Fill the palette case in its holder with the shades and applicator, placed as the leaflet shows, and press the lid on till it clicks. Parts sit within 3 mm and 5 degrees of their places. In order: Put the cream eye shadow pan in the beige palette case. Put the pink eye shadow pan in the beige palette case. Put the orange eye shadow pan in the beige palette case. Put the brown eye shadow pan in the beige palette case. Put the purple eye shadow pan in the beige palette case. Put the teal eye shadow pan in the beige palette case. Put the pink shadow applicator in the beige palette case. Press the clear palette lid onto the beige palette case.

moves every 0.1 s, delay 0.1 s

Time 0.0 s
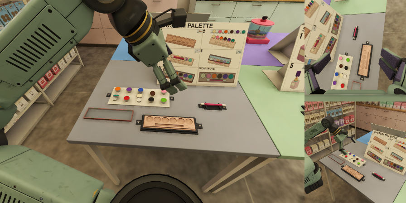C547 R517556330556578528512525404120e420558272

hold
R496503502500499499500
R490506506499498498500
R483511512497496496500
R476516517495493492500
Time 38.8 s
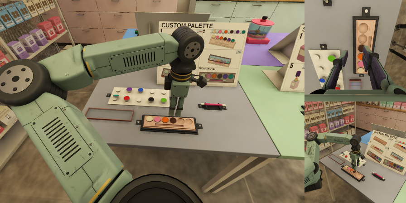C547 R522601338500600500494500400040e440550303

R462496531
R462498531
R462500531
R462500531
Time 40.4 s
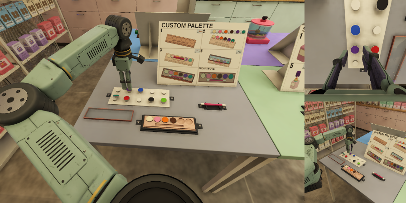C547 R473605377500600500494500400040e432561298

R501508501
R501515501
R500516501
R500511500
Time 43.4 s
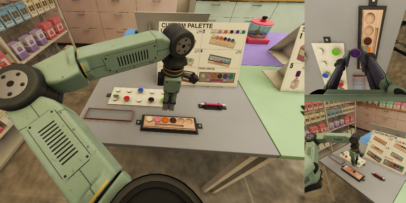C547 R520601339499600501494501400027e438551302

R525512480
R515512488
R506509495
hold
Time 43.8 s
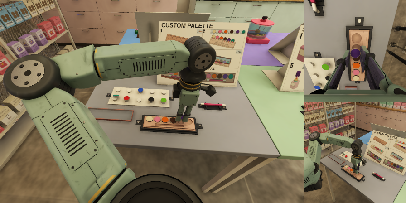C547 R531606330499600500494500400027e444549307

R501500500
hold
hold
R500505500
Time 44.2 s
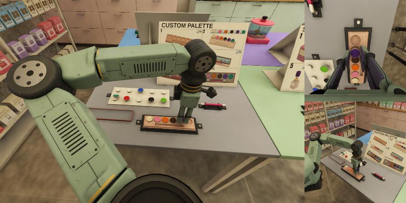C547 R531607330500600500494500400027e444550307

R500509500
R500509500
R500506500
R500504500
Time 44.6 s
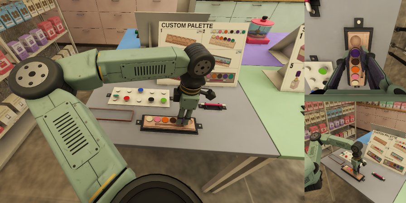C547 R531610330500600500494500400027e444551308

R500503500
R500502500
hold
hold
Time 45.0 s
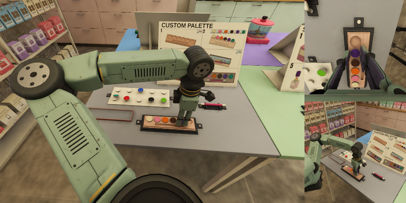C547 R531611330500600500494500400027e444552308

R500500500500500500513
hold
hold
hold
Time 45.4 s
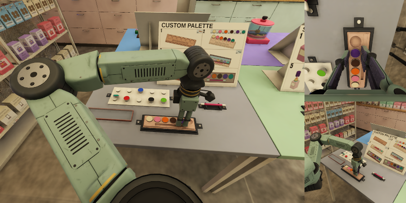C547 R531611330500600500494500400035e444552308

R499499501
R496494502499498501500
R492489505499495502500
R484487510498490503500
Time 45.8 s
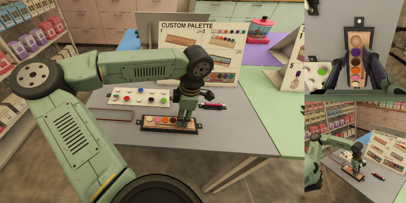C547 R531610330499600500495500400040e443551308

R476487514496486504500
R468488518495483505500
R465491520496483506500
R464493521496484506500
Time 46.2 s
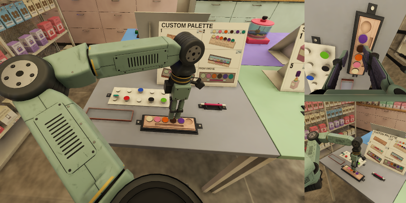C547 R520604336494600494515495401040e441548304

R465494521496484506500
R463495522496483506500
R463496522496483506500
R463497522496483506500
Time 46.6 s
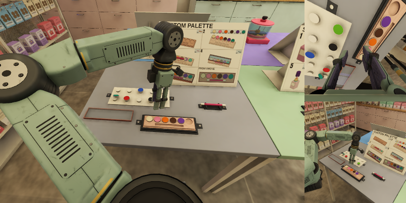C547 R504602345489598485539490409040e439545300

R463498522497483506500
R464499521497484506500
R463499522496484506500
R464500522496484506500
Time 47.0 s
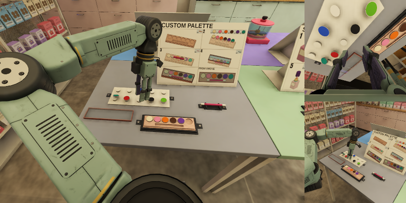C547 R486601356486596474565489425040e440544300

R464502522496483506500
R464503522496483506500
R465505521497484506500
R469507519497484507500
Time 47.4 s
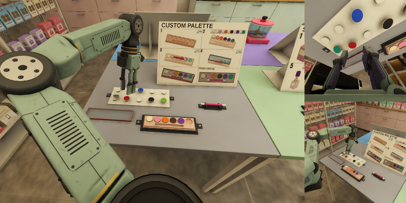C547 R472601364487593465581490442040e442546304

R473508516496484506500
R482509511497488505500
R490510506499493504500
R497506503500497502500
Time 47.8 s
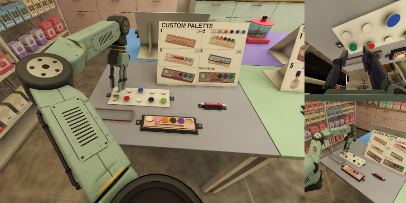C547 R460604371489589457592494462040e446550309

hold
hold
hold
R499509496
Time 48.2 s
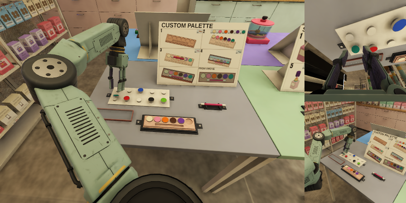C547 R459606372488589456594495465040e446551310

R498517492
R498517492
R499511494
hold
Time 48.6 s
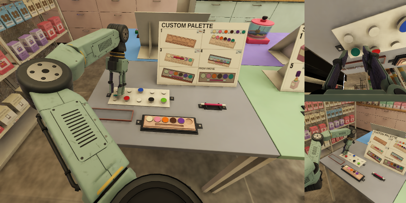C547 R459611369488589456594495465040e443552308

hold
R500500500
hold
R500500500500500500484
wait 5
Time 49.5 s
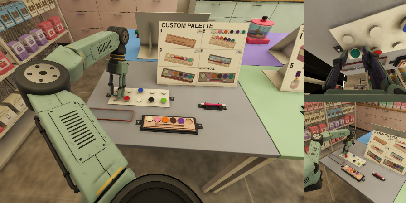C547 R459612368488589456594495465040e443553308

hold
hold
hold
hold
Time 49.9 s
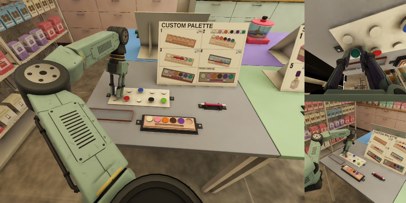C547 R459612368488589456594495465027e443553308

R500499500
R503494498500501500500
R508487496500502499500
R517484491502506498500
R527485487503511497500
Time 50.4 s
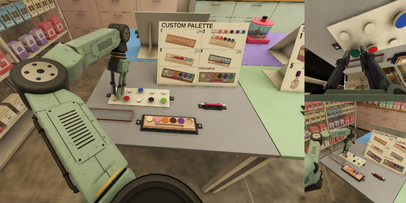C547 R461609367488590457592495462027e443551307

R534487483503514495500
R539489481503516494500
R541491480504517494500
R542493480504518494500
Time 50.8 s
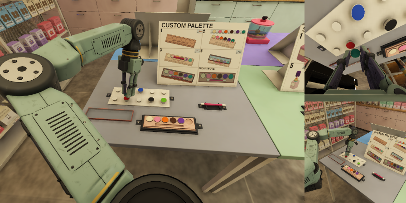C547 R477603359485593466581492442027e441546302

R540495480504517494500
R541496479504517494500
R542497479504518494500
R543498480503518493500
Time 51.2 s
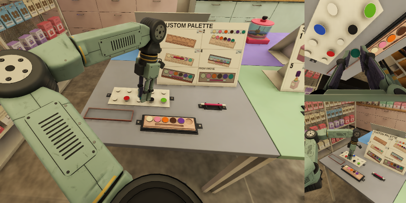C547 R495601351485596477562491422027e441544300

R541499480503517493500
R541500480504517494500
R542501480504518494500
R542503480504518494500
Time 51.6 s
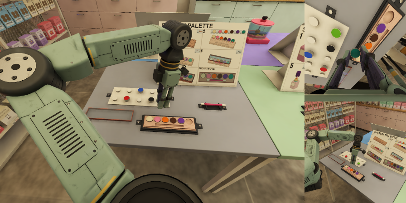C547 R513601342488598487538492408027e443544303

R541504480504517493500
R541505480504517493500
R537508483503517494500
R531510486503517494500
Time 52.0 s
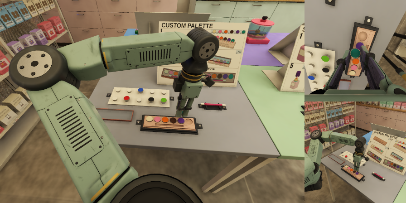C547 R531603333494600496511496401027e448545309

R520510490503513495500
R511509494502508496500
R504505498501504498500
hold
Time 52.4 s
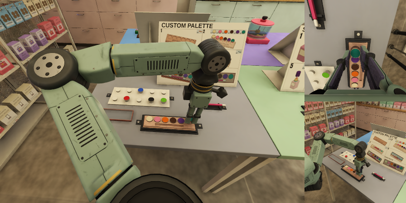C547 R539607329500600500494500400027e451549313

hold
hold
hold
R500505501
R499509501
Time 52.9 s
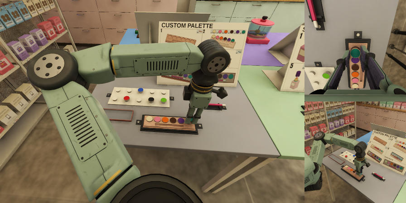C547 R539607329500600500493500400027e450549313

R499509500
R499507500
R500505500
R500503500
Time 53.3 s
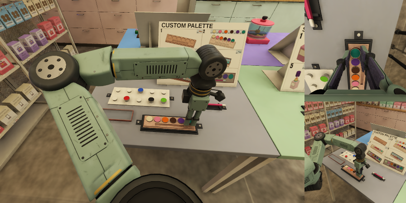C547 R539611330500600500494500400027e450551314

hold
R500501500
hold
hold
R500501500500500500509
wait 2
